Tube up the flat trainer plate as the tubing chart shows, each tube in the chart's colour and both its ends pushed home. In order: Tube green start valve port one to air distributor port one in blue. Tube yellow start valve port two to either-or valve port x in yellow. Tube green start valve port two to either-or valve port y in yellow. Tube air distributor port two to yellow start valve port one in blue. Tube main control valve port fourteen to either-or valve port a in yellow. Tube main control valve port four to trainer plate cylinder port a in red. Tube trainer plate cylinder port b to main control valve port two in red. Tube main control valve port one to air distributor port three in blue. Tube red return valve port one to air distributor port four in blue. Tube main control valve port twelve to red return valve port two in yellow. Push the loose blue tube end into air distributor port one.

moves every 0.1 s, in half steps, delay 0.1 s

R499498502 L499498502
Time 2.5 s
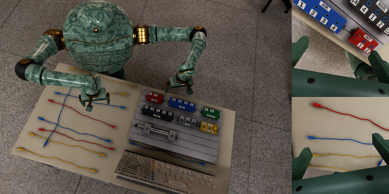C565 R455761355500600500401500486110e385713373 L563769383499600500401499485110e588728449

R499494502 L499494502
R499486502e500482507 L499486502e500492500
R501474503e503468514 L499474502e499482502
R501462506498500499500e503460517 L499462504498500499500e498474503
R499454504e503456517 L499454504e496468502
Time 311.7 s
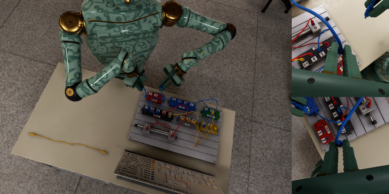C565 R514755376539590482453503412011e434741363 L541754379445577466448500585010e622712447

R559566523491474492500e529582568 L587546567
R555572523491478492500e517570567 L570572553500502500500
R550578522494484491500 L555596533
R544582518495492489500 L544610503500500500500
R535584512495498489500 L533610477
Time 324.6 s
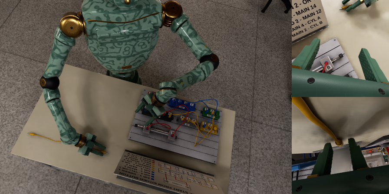C565 R463813305578557474532500595030e395755382 L513754335453582467442499582072e594719399

hold
hold
hold
R502496501
R503478502
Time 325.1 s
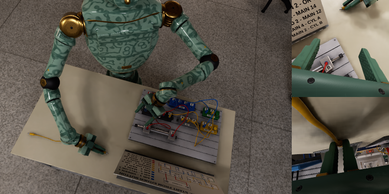C565 R463813305578557474532500595011e395755382 L513754335453582467442499582072e594719399

R508456503502496504500
R514430512503474514500
R518412527505450525500
R519400542505434532500
R520396555501426534500
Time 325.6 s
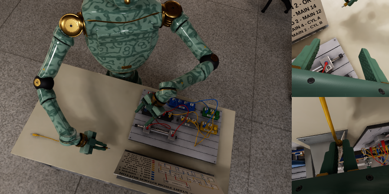C565 R467796309573568494507501600011e392746376 L513754335453582467442499582072e594719399

R521398568496424534500
R520402577492424533500
R518406580487426530500
R515406581484428528500 L498498503
R511408580480428525500 L484500513
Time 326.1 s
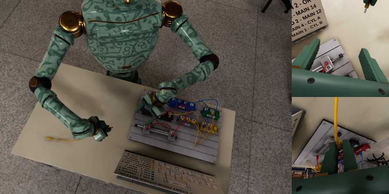C565 R472769328540587527442502581011e396727363 L513755335453582467442499582072e594719399

R508408581478426521500 L469502525
R503406577475424519500 L454510536
R499404569472422517500 L442520545
R490402556468420512500e517426490 L442534545
R485406543468420507500 L447548542
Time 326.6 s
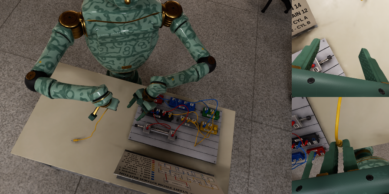C565 R472743348506598518403501523011e401707357 L502758343453582467442500582072e590720396

R477424523474422502500e491442506 L454560536
R469442506481424499500e477456513 L464570528
R463450494483428496500e464462521 L475578519
R460452485485430494500e457476524 L482580512498500499500
R455452474486434493500e453490526 L490574508
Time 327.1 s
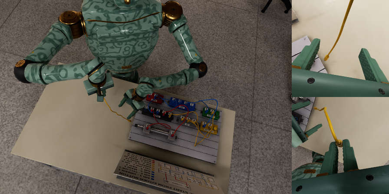C565 R463723350503600496416501446011e394692361 L491780351453582467442500582072e582735397

R453454466488442492500e456498526 L497566505
R460462466493454495500e466494521 L499548502
R473472472497468501500e482490512 L500532500
R487484484499482502500e495492504 L502516501
hold
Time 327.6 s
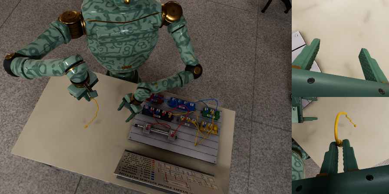C565 R454714342510599493442500418011e386690365 L490792351454582467442500582072e581742400

hold
hold
hold
hold
hold
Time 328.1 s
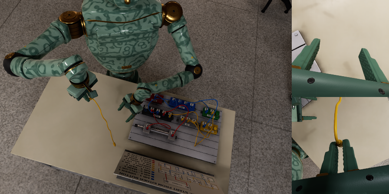C565 R454714342510599493442500418011e386690365 L491792351454582467442500582072e581742400

hold
hold
hold
hold
hold
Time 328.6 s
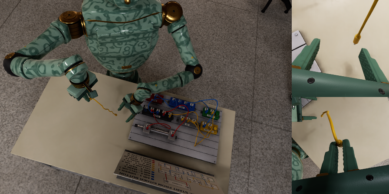C565 R454714342510599493442500418011e386690365 L491792351454582467442500582072e581742400

hold
hold
hold
hold
hold
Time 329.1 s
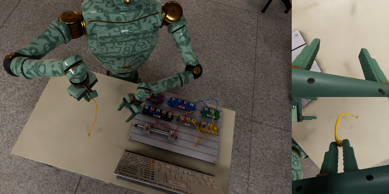C565 R454714342510599493442500418011e386690365 L491792351454582467442500582072e581742400

L481506489499500502533
L459512475
L443516463500500500500
L433518456
L432518458
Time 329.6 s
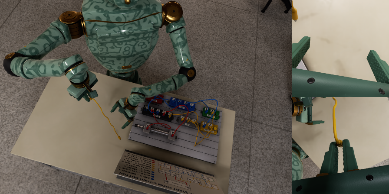C565 R454714342510599493442500418011e386690365 L481795345453582467443500582105e572743397

L440516464
L454512471499500502500
L469508479
L483504489
hold
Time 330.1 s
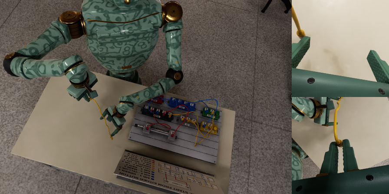C565 R454714342510599493442500418011e386690365 L468799336452582467443499582105e555744392

hold
hold
hold
hold
hold
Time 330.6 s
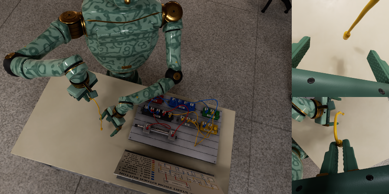C565 R454714342510599493442500418011e386690365 L468799336453582467443500582105e554744392

hold
hold
hold
hold
hold
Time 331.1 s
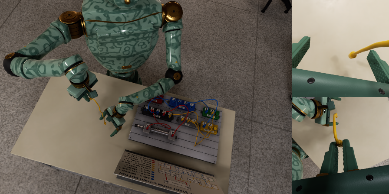C565 R454714342510599493442500418011e386690365 L468799336453582467443500582105e554744392

hold
hold
hold
hold
hold
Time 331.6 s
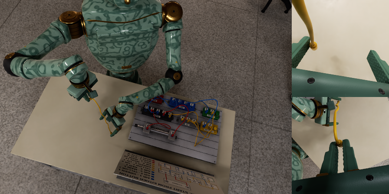C565 R454714342510599493442500418011e386690365 L468799336453582467443500582105e554744392

hold
hold
hold
hold
hold
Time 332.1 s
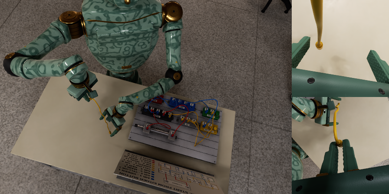C565 R454714342510599493442500418011e386690365 L468799336453582467443500582105e554744392

hold
hold
hold
hold
hold
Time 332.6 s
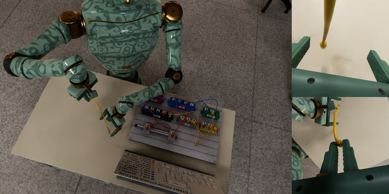C565 R454714342510599493442500418011e386690365 L468799336453582467443500582105e554744392

hold
hold
hold
hold
hold
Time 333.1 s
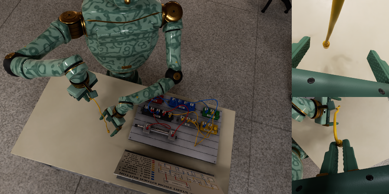C565 R454714342510599493442500418011e386690365 L468799336453582467443500582105e554744392

hold
hold
hold
hold
hold
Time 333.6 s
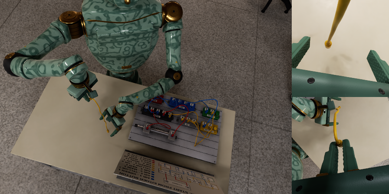C565 R454714342510599493442500418011e386690365 L468799336453582467443500582105e554744392

hold
hold
hold
hold
hold
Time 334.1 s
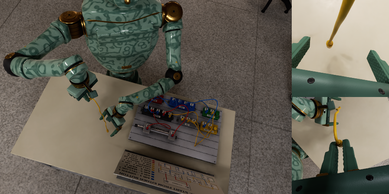C565 R454714342510599493442500418011e386690365 L468799336453582467443500582105e554744392

L493502495501500498500
L485506490503500495500
L477508484503500492500
L475508480504500491460
L479504485505500493460
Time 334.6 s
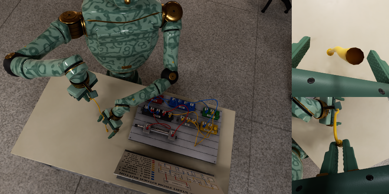C565 R454714342510599493442500418011e386690365 L464801332457585469443500582090e545742390

L486500493503498495460
L493500495501498498484
hold
hold
hold
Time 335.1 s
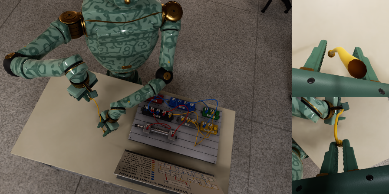C565 R454714342510599493442500418011e386690365 L462801331458586471442500582048e541741390

hold
hold
hold
hold
hold
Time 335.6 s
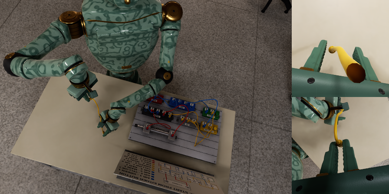C565 R454714342510599493442500418011e386690365 L462801331458586470442500581048e541741390

hold
hold
L506496495499500497491
L512494489501500496483
L511494488502500497500
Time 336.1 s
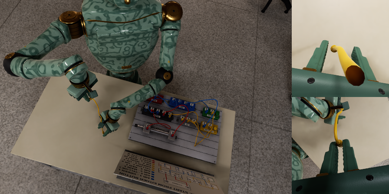C565 R454714342510599493442500418011e386690365 L463801330460587470442501581031e541741389

L508494491501500498468
hold
hold
hold
L502496501
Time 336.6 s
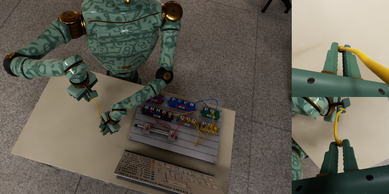C565 R454714342510599493442500418011e386690365 L464800328460587471442501582010e541740389

L503474502
L507446507
L518420520502498501500
R501500503498500499500 L535404531502496501500e566458482
R503508502498500496500 L552404545500494500500e582454486
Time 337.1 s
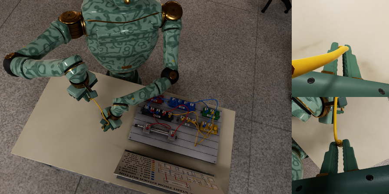C565 R454714342510599493442500418011e386690365 L467786331460587470441500581010e547736387

R507520505496496495500 L566416560500494500500
R519534508496486492500 L576432569503494499500
R534542514494476491500 L582446575503494499500
R549546517493470488500 L587460579
R560550519493470488500 L590470581500496500500
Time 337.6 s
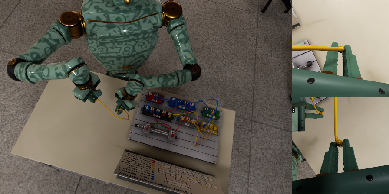C565 R460723344518598491454500411011e386698365 L486766349462586467436501577010e573726388

R571554524493470488500 L592484582500494500500
R578556527495470487500 L593496580503494499500
R586560530497470486500e556580485 L591510577503494499500
R592564532497470486500e567590490 L587524567501494498500
R597570532497470486500 L581538541500494500500
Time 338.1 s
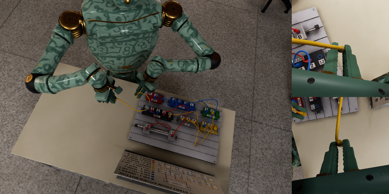C565 R481739351531595494481500402011e397717360 L511765371463586465432501573010e599723404

R597574532497470486500 L572552518500494500500
R592576529499470484500 L562566518500496500500
R587580528500470486500e568598535 L555578530
R578584527500472486500 L538588548
R571588524500474486500 L521588558
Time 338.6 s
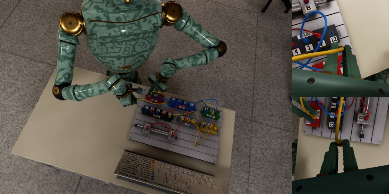C565 R507761360543590506511501401011e417742364 L528782380464586463429501571010e613729427

R561596520500482486500 L509554540
R554602517502492487500 L503516514
R538598512501498488500e521564565
R523586506500502490500e509550557
R511564502500502493500e499532540 L499498502
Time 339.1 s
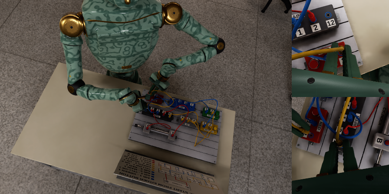C565 R521788365553584513523500403011e427763380 L530792387464586463429501571010e614734437

R502542501e497518525 L499498502499500502500
R498522499
hold
R499502502500500500500
R499500502
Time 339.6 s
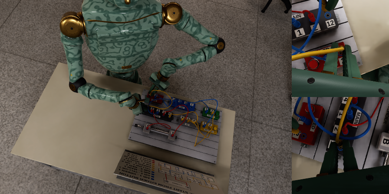C565 R522796365555583513523500403011e427767387 L530792387464586463429501571010e614734437

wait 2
L500500500
L499502502
R499500502 L498504506
R498500503 L499506509
L499506509
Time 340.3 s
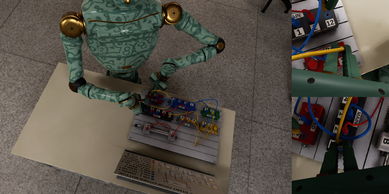C565 R522796365555583513523500403011e427767387 L530793387464586463429501571010e614734437

R498498503 L499506509503500499500
R498498503 L499506509
R498502503 L499508504
R499504502 L501510503
R500506500 L499510502
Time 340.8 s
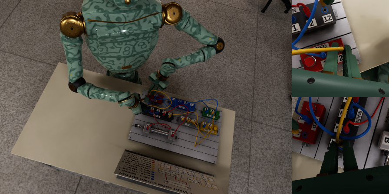C565 R521796366555583513523500403011e426768387 L530795389464586464429500571010e614735438

R500508500 L499510502
R499508502 L500510500
R499510502 L500510500
R500512500 L499512502
R500510500 L499510502
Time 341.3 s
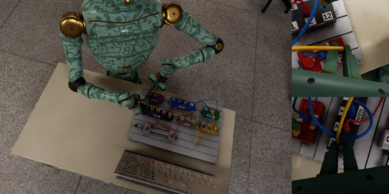C565 R521799366555583513523500403011e426768388 L530798389464586464429500571010e613737438

R500510500 L500510500
R500510500 L500510500
R500512500 L500510500
R500514500 L500512500
R500516500 L500514500
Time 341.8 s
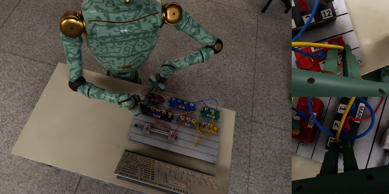C565 R521801366555582513523500403011e426769389 L530801389464586464429500571010e613737439

R503514499 L500514500
R503516499 L500516500500498500500
R500520500 L500518500
R500522500 L500518500
R500522500 L500516500
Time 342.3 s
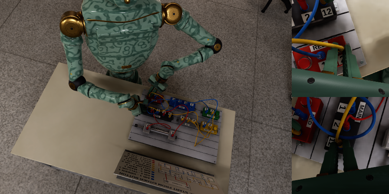C565 R521803366556582513523499403010e426769390 L530803390464586463429501570010e612739440

R501498498499500502500 L501500498
hold
L500500500500500500500
hold
hold
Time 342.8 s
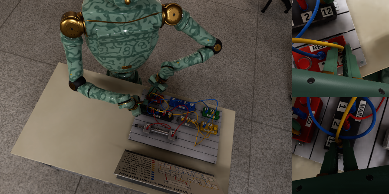C565 R521803366555582513523500403010e426769390 L530803389464586463429500570010e612739440

hold
R498504499500502500500 L500506500
R498508499 L500510500
L500510500503500499500
hold
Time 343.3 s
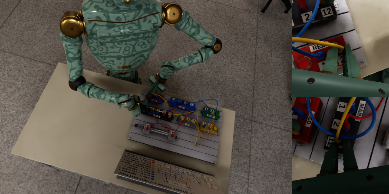C565 R521803366556582512522499403010e426770390 L530803390464585463429501570010e612739440

hold
R501500498500500500500 L501500498500500500500
hold
hold
hold
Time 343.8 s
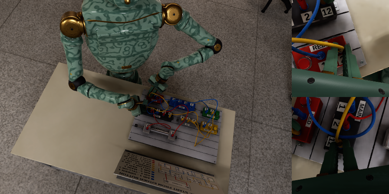C565 R521803366556582513522500403011e426770390 L530803389464586464429500570010e612739440

R500500500500500500500 L500500500
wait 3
R500500500500500500513 L500500500500500500513
hold
hold
R491490499499500502500 L506496509
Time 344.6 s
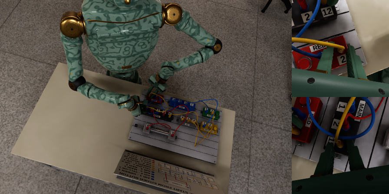C565 R521803366556581513522500403024e426770390 L530803389464586464429500570023e612739440

R479476495498500503500 L517492521499500502500
R466454493 L531488536495506504500
R451432493 L542484545492514509500
R438424494500504507500 L554482542490512510500
R427426496499510516500 L566484528493504507500
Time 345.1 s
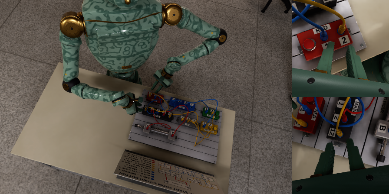C565 R510789364554584511521499402024e416764384 L539799399457582462434500575023e620727454

R421430499497514522500 L570488514497496505500
R416436503499514523500e448444459 L575488503499488502500
R412442505499514523500e446438463 L579488501500480500500
R408444507500516524500e440428464 L579488501503474499500
R405446508502516526500e439420468 L577488504504468498500
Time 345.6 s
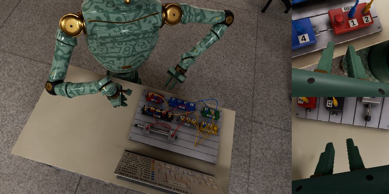C565 R489773364539592502508499400024e404752375 L558796401460580456426500567023e622713466

R402448508502516526500e438414477 L580486507505464496500
R409452508501514523500e441418487 L576488509504462498500
R419458508503512521500e448426494 L571492510501464498500
R435468506503510517500e461444500 L561496510500468500500
R452476503502506511500 L546496510500474500500
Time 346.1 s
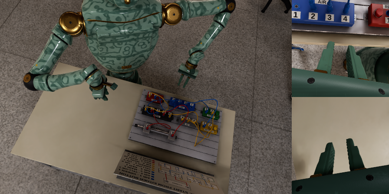C565 R465760365519598498494499400024e387731370 L579793404478582447408500538023e621701477

R472486502 L529498508500484500500
hold
hold
R500500500
hold
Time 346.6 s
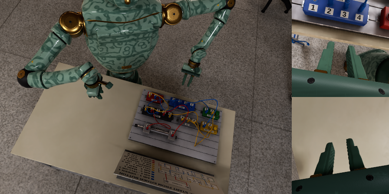C565 R460757366516599498492500400024e383725371 L584793405483582445404500529023e620699480

B501501500
B505509500
B511522500
L508504498500500500500 B518534500
B523542500
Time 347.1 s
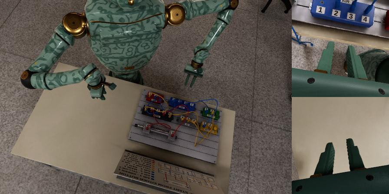C565 R470757363517599498492499400024e393725368 L594793403484582445404500529023e630699478

B524545500
B522542500
L496496502 B518534500
B512522500
hold
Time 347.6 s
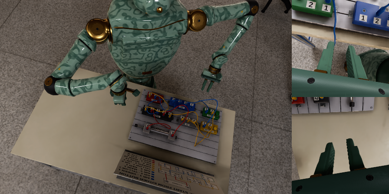C565 R493757357516599498492500400024e414725362 L616793396483582445404500529023e652699472

hold
hold
hold
hold
hold
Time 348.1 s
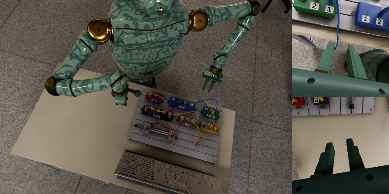C565 R492757357516599498492500400024e415725362 L616793396483582445404500529023e652699472

hold
hold
hold
L506512519500498500505
L511524541500496500511
